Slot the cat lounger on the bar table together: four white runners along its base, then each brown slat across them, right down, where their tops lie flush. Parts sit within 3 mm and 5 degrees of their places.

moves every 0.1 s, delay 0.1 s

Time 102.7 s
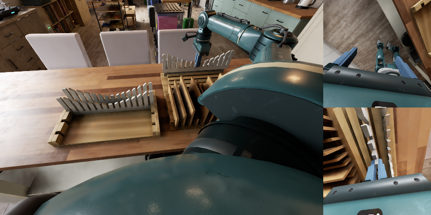C549 R543595408499600501488499599007e574542339 L402549238500600500570500572110e382516168 E454549

R459484470
R457486469499500501500
R456487469
R456486469e493498506
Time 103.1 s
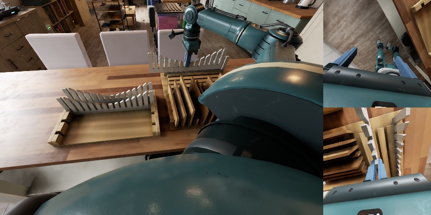C549 R526588396499600501488499599007e576541339 L402549238500600500570500572110e382516168 E454549

R457486469e489497508
R457486469
R457488469
R457489469
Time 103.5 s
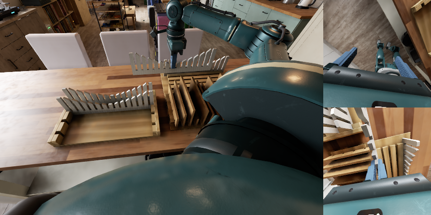C549 R508582382499600501488499599007e571541341 L402549238500600500570500572110e382516168 E454549

R457491468
R456493468
R456496469
R456498469e466499511
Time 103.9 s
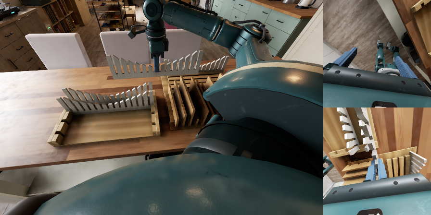C549 R489578369500600501488499599007e561541346 L402548238500600500570500572110e382516168 E454549

R457498468e463497510
R457498467
R457499468
R456499468
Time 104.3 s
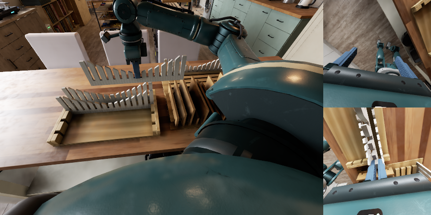C549 R470576355500600501488499599007e545540351 L402548238500600500570500572110e382516168 E454549

R456499469499501500500
R456498469
R457499468500500500500
R459499470e458490494
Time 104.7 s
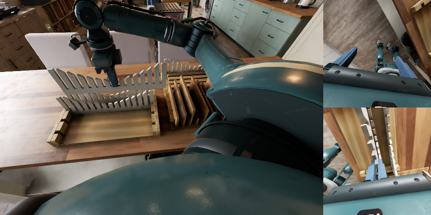C549 R452576342501600500489500599007e526541351 L402548238500600500570500572110e382516168 E454549

R462499472e462485491
R469499477e470490492
R476501482e476496492
R485503490
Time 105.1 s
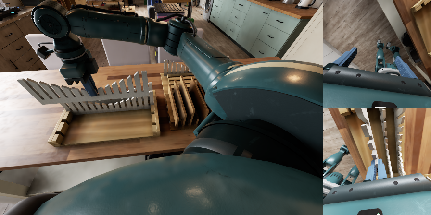C549 R437577331501600500489500599007e509538348 L402549238500600500570500572110e382517168 E454549

R494506496
R498504499
R500502499
hold
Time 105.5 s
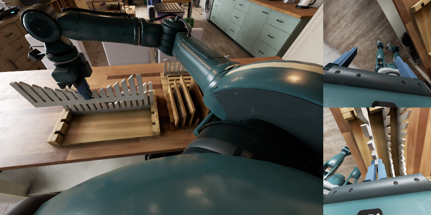C549 R434578329500600500489500599007e505537347 L402548238500600500570500572110e382516168 E454549

hold
hold
R503505501500500501500
R507512501500500502500
R513523502500500503500
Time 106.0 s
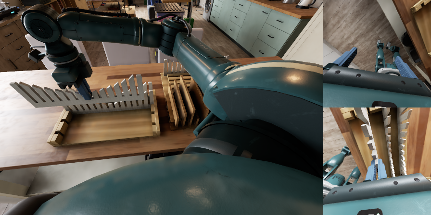C549 R435579329499600500489500599007e507539347 L402548238500600500570500572110e382516168 E454549

R516531502500500503500
R515532502500500503500
R511528501
R506523500499500501500
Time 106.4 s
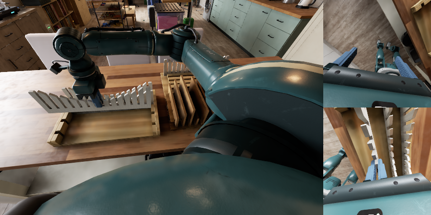C549 R440590330495600501489499599007e514544349 L402548238500600500570500572110e382516168 E454549

R502518500
R501513500
R502510500
R503507500
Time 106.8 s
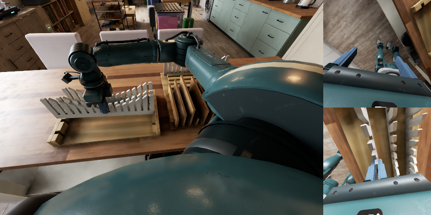C549 R442598330495600500489500599007e517548349 L402548238500600500570500572110e382516168 E454549

R504505500
R503505500
R503507500500500499500
R503509501500500498500
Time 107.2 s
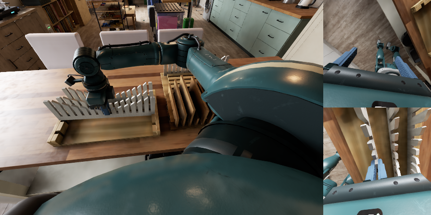C549 R443601330494600500488499599007e518549350 L402548238500600500570500572110e382516168 E454549

R502510501501501497500
R502512500
R502513499500500498500
R502512499499500498500
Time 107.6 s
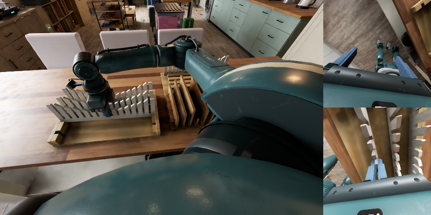C549 R442604330497600501489498599007e517551349 L402548238500600500570500572110e382516168 E454549

R502511499499500499500
R502508499
hold
hold
